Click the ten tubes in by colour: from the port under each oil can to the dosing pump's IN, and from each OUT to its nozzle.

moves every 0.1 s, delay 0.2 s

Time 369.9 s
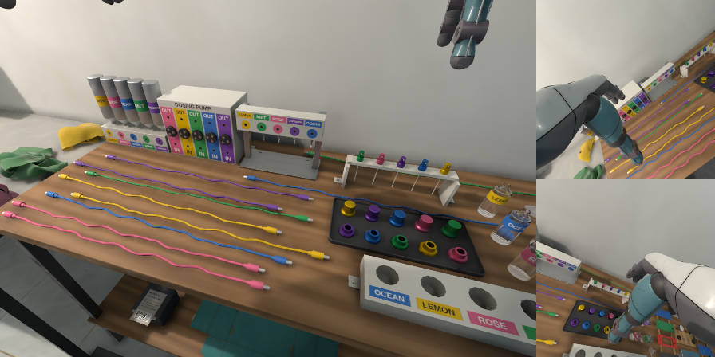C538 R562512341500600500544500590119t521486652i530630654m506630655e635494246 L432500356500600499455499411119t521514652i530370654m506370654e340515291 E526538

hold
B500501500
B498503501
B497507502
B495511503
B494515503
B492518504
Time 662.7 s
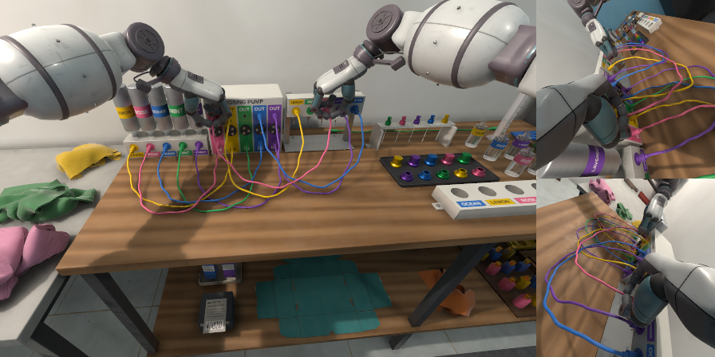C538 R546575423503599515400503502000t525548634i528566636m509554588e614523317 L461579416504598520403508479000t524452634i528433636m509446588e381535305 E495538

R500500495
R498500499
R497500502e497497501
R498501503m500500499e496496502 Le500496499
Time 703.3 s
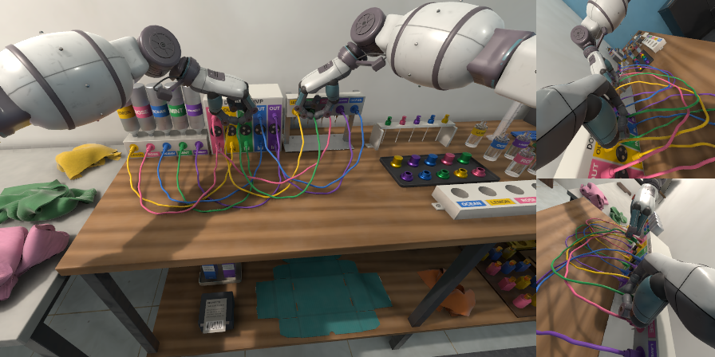C538 R534576424500599511400499504000t526547633i528569636m509554589e608524320 L482574408519594527404524485000t521451634i528434636m509444578e379538303 E495538

R500499508501497499500t499505498i501495497
R500500509501498499500
R501500510501498499500t499506498i501494497m500500499
R501501510t499506497m500500498
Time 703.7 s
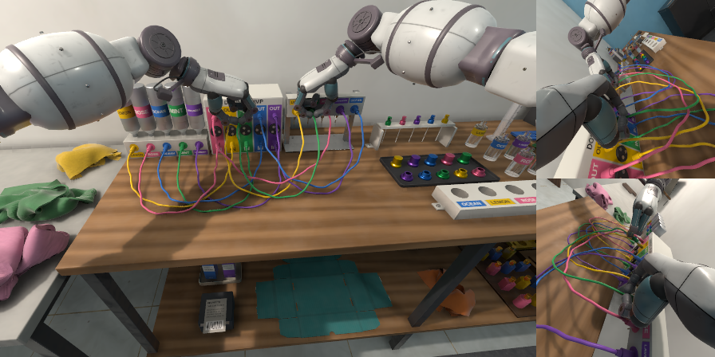C538 R534576426501599512400501500000t526547633i528569636m509554588e606524322 L482573408519594527404524485000t521451634i528434636m509444578e379538304 E495538

R501501510t499507497i501493496
Ri501492496m500500498
Rt499508496
hold
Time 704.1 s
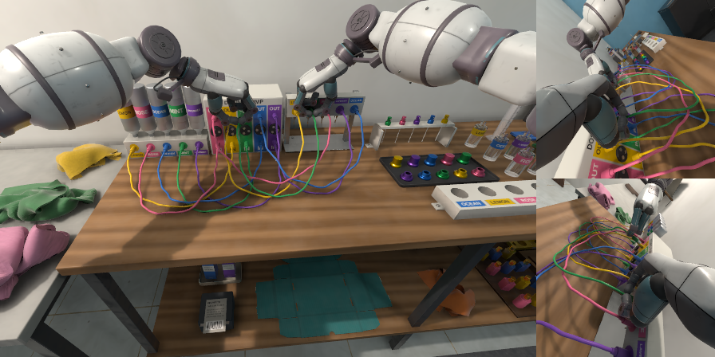C538 R534575427501599513400502497000t527547633i528569636m509554586e603525323 L482573408519594527404524485000t521451634i528434636m509444578e379539304 E495538

Rt499509496i501491495m500500499 L501502503499499501500
R502501508 L502503504498497503500
R503500509t499510495i502490494 L505504506497495505500
R502500509t499511495 L506506507496493506500
R501500509i502489494 L507505508496493506500t506484491i503514491
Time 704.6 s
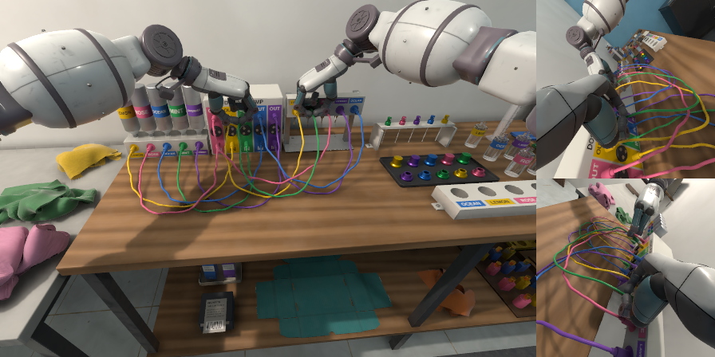C538 R534575427501599513400502497000t526547633i527569636m509554585e603525323 L482574408516595526404521482000t521451634i528434636m509444578e381536305 E495538

Rt500512494 L506506508496493506500e513482508
R501501508i502488493 L505506508496493507500
R501501505500501500500 L503508510496492507500
R500500502t500513493i503487492 L502510512496492507500t506481489i504516489
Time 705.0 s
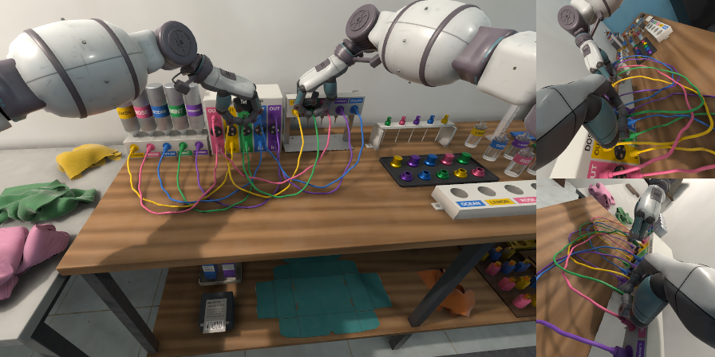C538 R534575427502599513400502497000t526548633i527569636m509554585e603525323 L484575411505598522405511471000t521451634i528434636m509444578e386529308 E495538

R500500502 L501508512497495505500t505485492i503513492
Rt500514493i502486492m500500499 L500504508t505483490i503515490
Rt500515492 L499501506
L499500506t505485492i503513492
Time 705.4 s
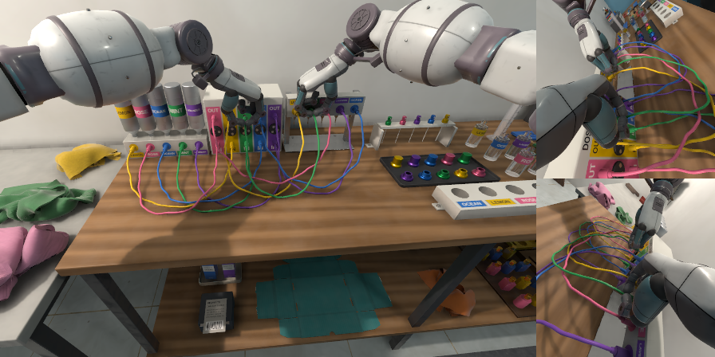C538 R534575426502599513400502498000t527548633i531568635m509554585e604524322 L484579414495598516407501463000t521451634i528434636m509444578e392526311 E495538

Rt500516491i499486491m500500499 L499500506
R500500501 L499501505
Rt501517490i500484490e497496501 L499501505t505484491i503514491
Rt502518489i502483489m500500499 Lt506481489i504516489
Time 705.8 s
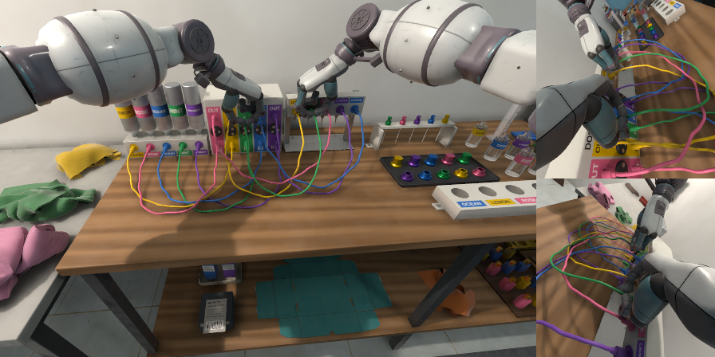C538 R534575426502599513400502498000t526548633i530568635m508554584e604524322 L484579416495598517407501463000t521451634i528434636m509444578e393527312 E495538

Lt506479487i504518487
R500500503500500500500t502519489i503482488 L499501504t506480489i504517489m500500501
Lt506480488i504518488
Rt503520488i504481487m500501499 Lt506480489i504517489m500500502
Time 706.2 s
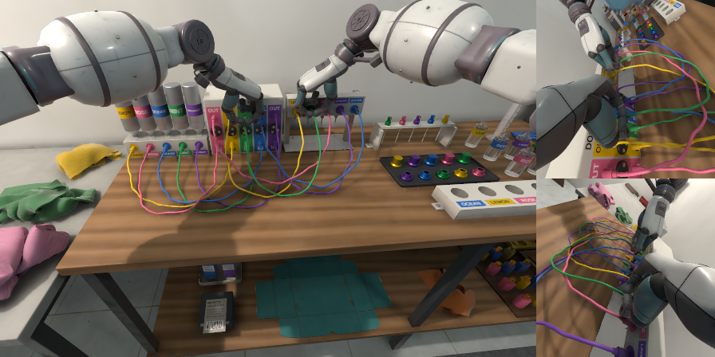C538 R534575426502599513400502498000t524548633i528568636m508554583e604524323 L484579417495598517407501463000t521451634i528434636m509444578e394527312 E495538

Lt505483491i503515491m500500502
Rt503521487i504480486 Lt505486493i503512493m500501503
L499501506t505488494i502510494m500501503
Rt503522487i504479486m500500499 L499501507t504491496i501507496m500501504
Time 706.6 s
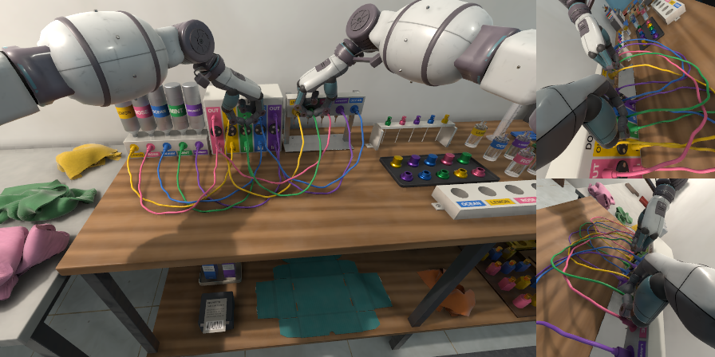C538 R534575426502599513400502498000t524548633i528568636m508555582e604524323 L484579417495598517407501463000t521452634i528434636m509445581e393527312 E495538

L499502507t504493497i501504498m500500504
Rt504523486i505478485m500500499 L498502507t503493497m500500504
L498502507m500500503
Rt504524485i505477484m500500499 Lm500500502
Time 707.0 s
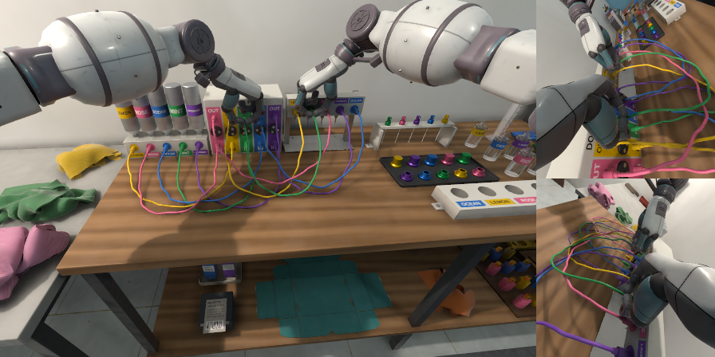C538 R534575426502599513400502498000t525548634i528568636m508555581e604524323 L484579417495598517407501463000t523453635i528435635m509446586e394527312 E495538

Lm500500502
Rt504525484i505476483
Rt504524485i505477484m500500499
Rt503522487i504479486
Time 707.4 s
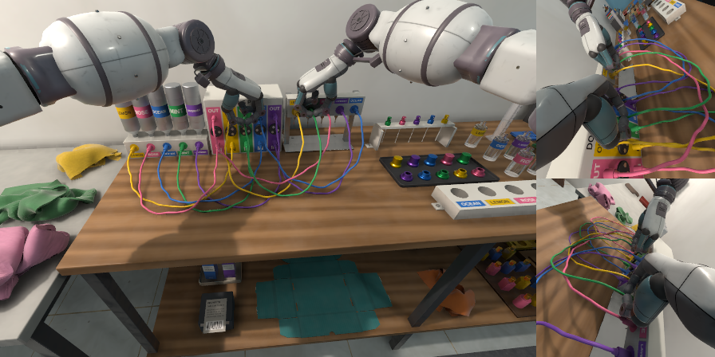C538 R534575426502599513400502498000t524548634i527568636m509555580e604524323 L484579417495598517407501463000t523454635i528435635m509446589e394527313 E495538

Rt503520489i504482488m500500501 L499502501
Rt502517490i503484490 L499501495e494494496
Rt501514492i502486492m500500502 L500501494e495495497
Rt501512494i502489494m500499503 L500499497
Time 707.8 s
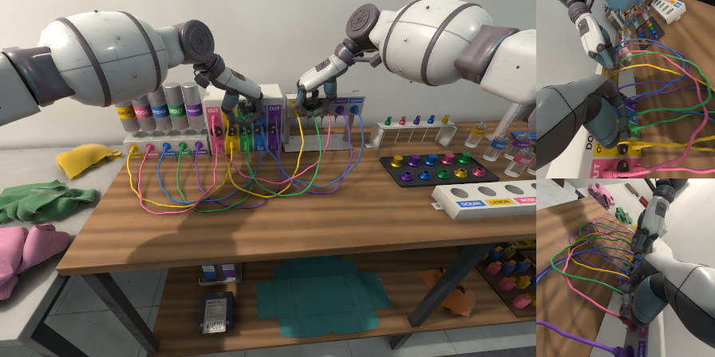C538 R534575426502599512400502498000t524548634i527568636m509555581e604524322 L484579416494598517407501463000t522453635i528435636m509446589e393527311 E495538

Rt501509495i501491495m500499503 L499501501t503491496i501505497m500500499
L499499503m500500498
Rt501511494i501490494m500500502 L500500504t503490495i501506497m500500497
L500501506m500500497
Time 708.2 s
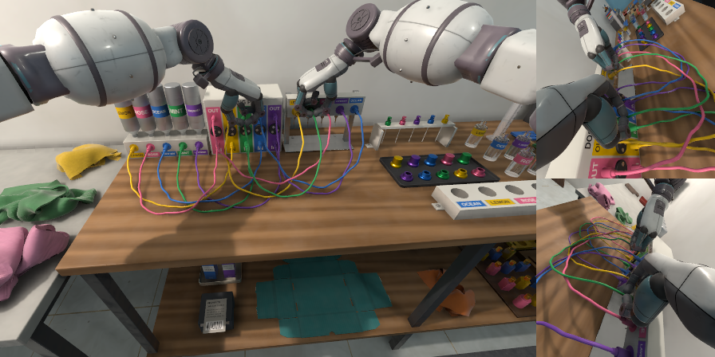C538 R534575426502599513400502498000t525548634i528568636m508554584e604524322 L484578416495598517407501463000t522452635i528434636m509446588e393526311 E495538

L500501505t503490494i501507496m500500497
Rt501513493i502489493 L500501504t503489494i501508496
hold
Rt502514493i503487492
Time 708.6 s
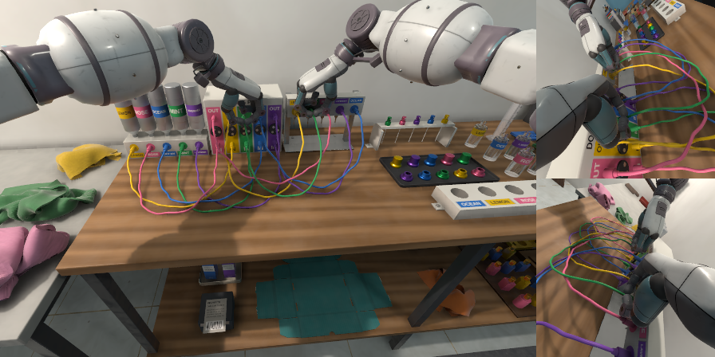C538 R534575426502599513400502498000t524548634i527568636m509554585e604524323 L484578417495598517407501463000t522452635i528435635m509446584e394527312 E495538

Lt503492496i501505498m500500501
Lt503493496i501504498m500500502
Rt500515491i497488492m500500499 Lm500500503
Ri496488492 Lm500500503
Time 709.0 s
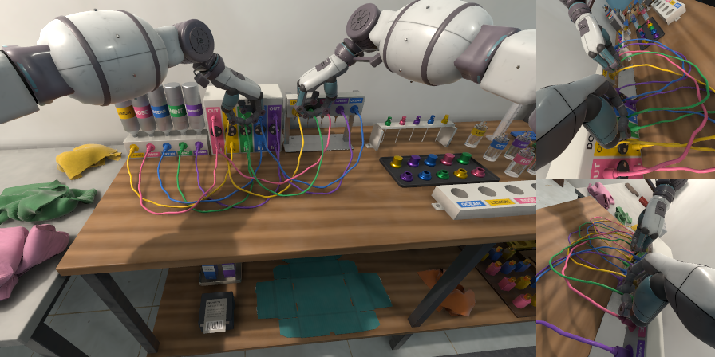C538 R534575427502599513400502498000t527548634i534566636m508555585e604524323 L484578417495598517407501463000t522453635i528435636m509446585e394527312 E495538

Rt500516491 L499501505
Ri495488492 L498501506t502493497m500500502
Rt501517490i497486491 L498501506
Ri499485490m500500499 L498501507
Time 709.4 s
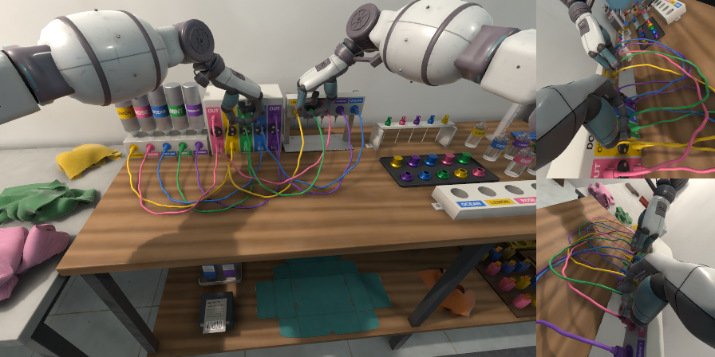C538 R534575427502599513400502498000t525549634i532567636m508555584e604524323 L484578417495598517407501463000t523453635i528435635m509446588e394527312 E495538

Rt503518489i502483489
Rt504519489
Ri503482488
hold
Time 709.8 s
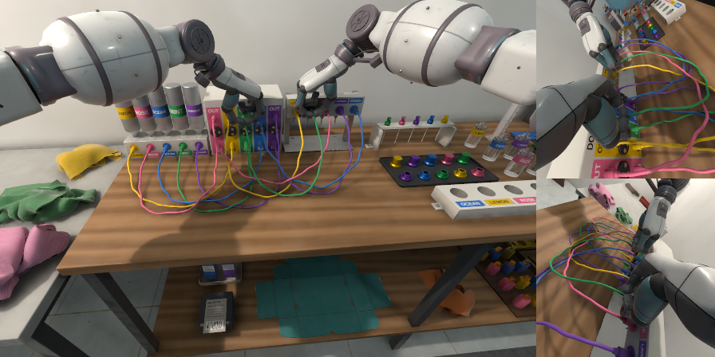C538 R534575426502599513400502498000t523548634i529567636m508555583e604524323 L484578418495598517407501463000t523453635i528435635m509446589e394527313 E495538

Rt504520488i503481487m500500499
hold
Rt505521487
Rt505522487i504480486m500501499 L497502504
L497501502
Rt505523486i504479485 L498501498500500499500
L500500494500501498500
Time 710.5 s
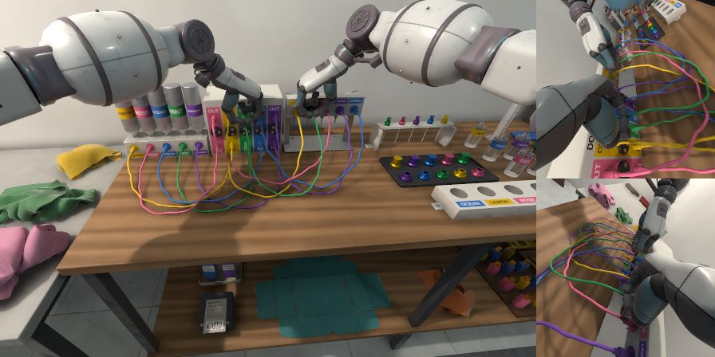C538 R534575426502599513400502498000t523548634i528567636m508555582e604524323 L484578417495598517407501463000t523453635i528435635m509446589e393527312 E495538

L500498490502504496500t502492496
Rt505524485i504478484m500500499 L499495488505507493500i500505498e480510490
L498494488506510491500t503491495i501505497m500500499e478514488
Rt505525484i504477483 L497494489506510490500i501506497m500500498
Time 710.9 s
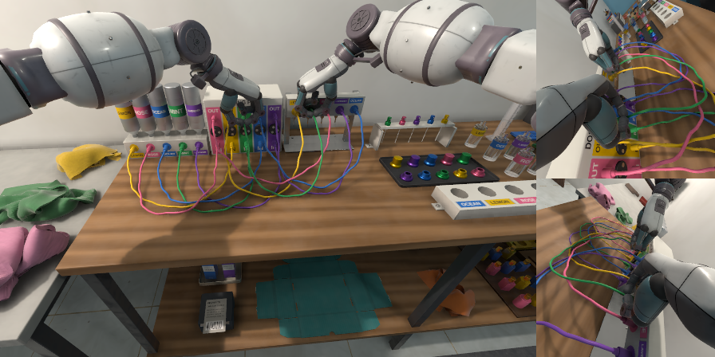C538 R534575426502599513400502498000t523548634i528567636m508555582e604524322 L484577414499598520406506467000t523453635i528435635m509446589e387529309 E495538

L498495491505509491500t503490495m500500497
R500500505t505526483i504476482m500500499 L499497494504506493500i501507497
L500499497502504496500t503489494i502507496
Rt506527482i505475481m500500499 Lt503488494i502508496
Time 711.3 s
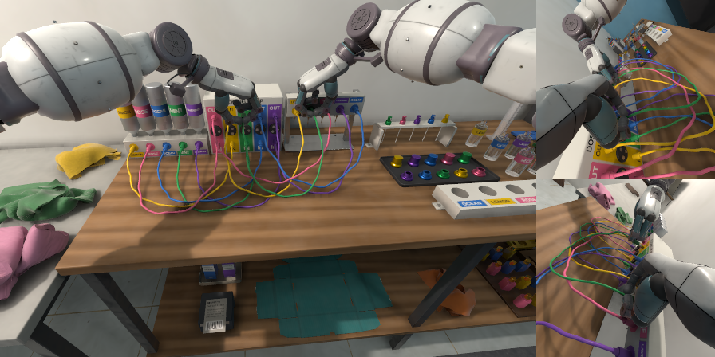C538 R534575426502599513400502498000t523548634i528567636m508555581e604524322 L484573409515595527404521480000t522453635i528435635m509446586e380536305 E495538

Li501508495m500500498
Lt502487493i500509495m500499497
hold
Li502510494m500499497
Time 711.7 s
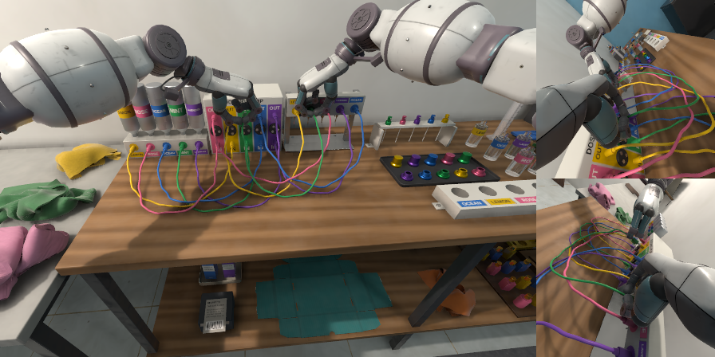C538 R534575426502599513400502498000t523548634i528567636m508555580e604524322 L484573408518594528404523483000t522452635i528435636m509446585e380537304 E495538

Lt503486492i502511494
Lm500500498
L500502502t504485491i503512493m500500498
L500503503t504484491
hold
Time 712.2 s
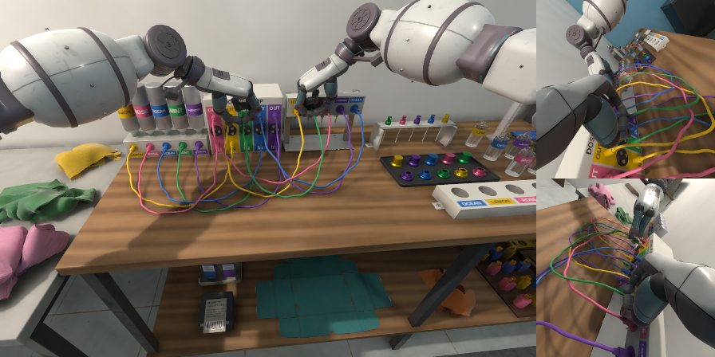C538 R534575426502599513400502498000t523548634i528567636m508555580e604524322 L484573408518594528404523483000t522452635i528435636m509445581e380537304 E495538

Lm500500499
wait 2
L501503504497498504500
L502505507495495508500
L504506508494495509500t504483490i503513492
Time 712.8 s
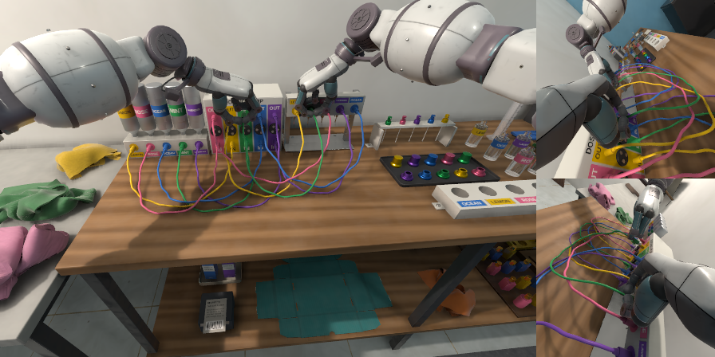C538 R534575426502599513400502498000t523548634i528567636m508555580e604524322 L484574409517594528404523483000t522452635i528435636m509444579e381536305 E495538

L503508509494495509500m500500499
L502509510494495509500t504484491i503512493e521484512
L501509511495495508500t504482489i503515491e520486511
L500507511497497505500t505479487i504517489e515493508
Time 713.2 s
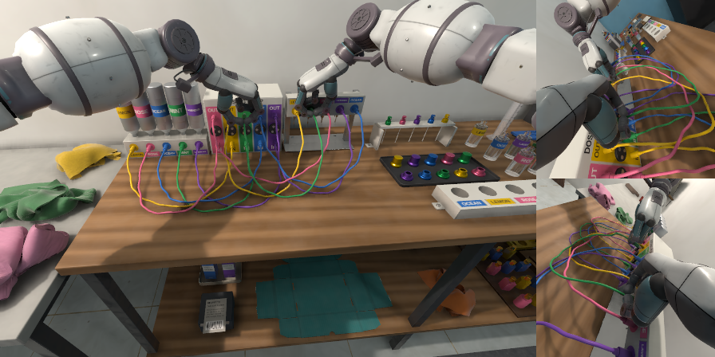C538 R534575426502599513400502498000t523548634i528567636m508555580e604524322 L485576411505598521404510475000t522452635i528435636m509444579e387531309 E495538

Rt505525484i505478484m500500499 L499505509t505480488i504516490e510498506
Rt504522486i504480486 L498502508t504482489i503514491
Rt504520488i503482488m500500501 L499501507t504484491i503512493
Rt504517490i503484490m500500502 L500502506
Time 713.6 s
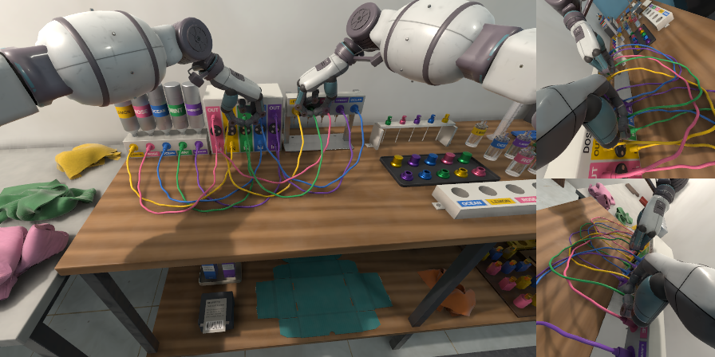C538 R534575426502599513400502498000t523548634i528567636m508555579e604524322 L484578415496599516404501471000t522452635i528435635m509444578e394528312 E495538

Rt503515492i502487492m500500503 L500502505
Rt502512494i501489494m500499503 L500501505
Rt501510495i500491495m500499503
L499501503t503486492i502511494m500500501
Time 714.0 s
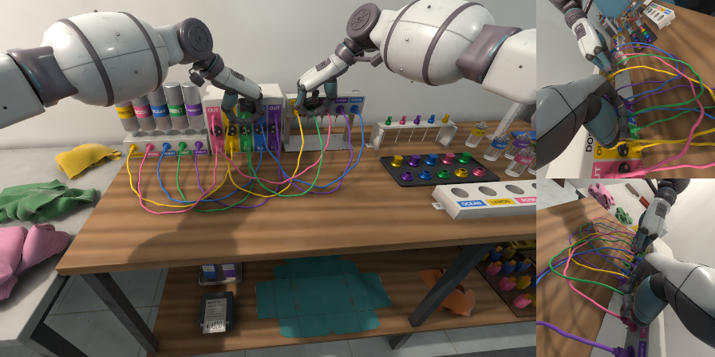C538 R534575426502599513400502498000t524548634i530567636m508555581e604524322 L484579417496599517404501471000t522452635i528435636m509444578e395528313 E495538

Rt502511494i501490494m500500503 Lt503489494i502508496m500500502
Lt503490494i502507496m500501504
Rt502513493i502489493 Lt503493496i501504498m500501505
Lt502493496m499501505
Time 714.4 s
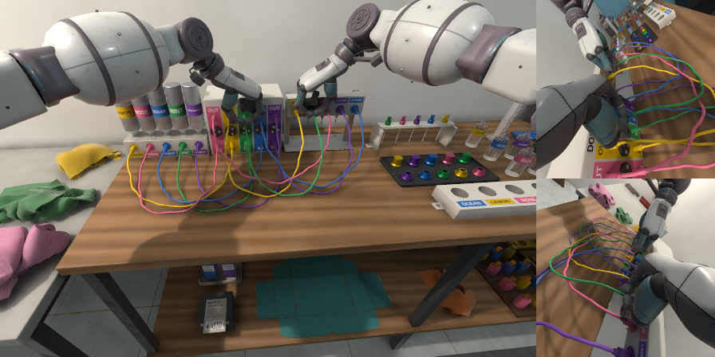C538 R534575426502599513400502498000t523548634i527567636m508554585e604524323 L484578417496599517404501471000t522452635i528435636m509445580e395528313 E495538

Rt503514493i503488493 Lt502492496i500505498m499500505
L499502504
Rt502515492i502487492m500500499 L499502505i501506497m500500502
Rt501515492 L499502505t502492496i500504498
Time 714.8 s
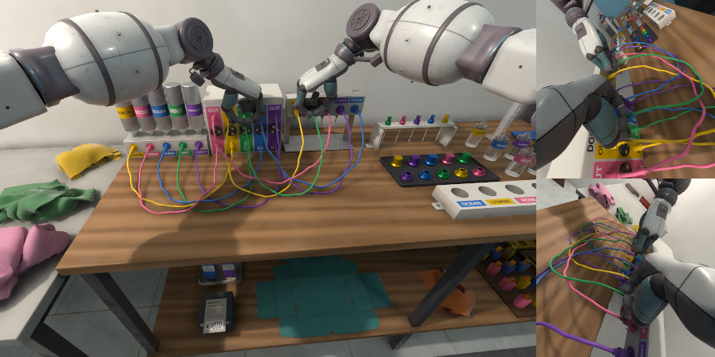C538 R534575426502599513400502498000t524548634i530567636m508555586e604524323 L484578417496599517404501471000t523453635i528435636m508446586e396528313 E495538

Rt501516491i497488492 L498501505t502493496m500500501
Ri496488492m500500499
Ri497487491 Lm500500502
Rt503517490i502484490
